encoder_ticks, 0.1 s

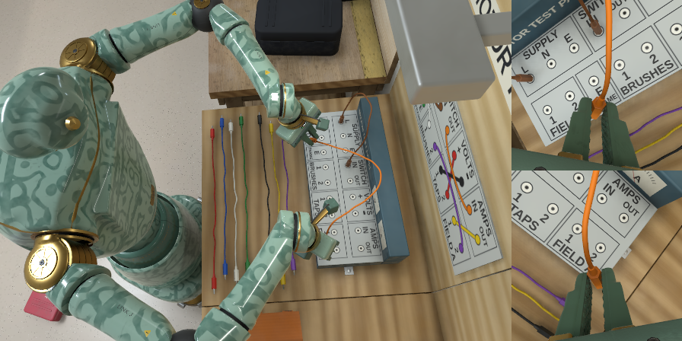R joints 108 39 -103 93 103 -79 26, 608 -190 165, 36 7 -93, 75 -61 24, 12. L joints 108 23 -103 87 101 -83 45, 614 93 160, 38 -1 -92, -67 -69 -27, 12. Torso joints 283. Base. Camera 513 -391 1109, -5 39 -92, 100 -6 -8
3282,2492,875,3110,3223,1154,2349,12,3275,2306,872,3037,3199,1104,2564,12,283,0,0,2048

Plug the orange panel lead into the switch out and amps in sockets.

3247,2510,899,3112,3151,1244,2390,0,3249,2298,884,3041,3106,1177,2649,0,283,0,0,2048
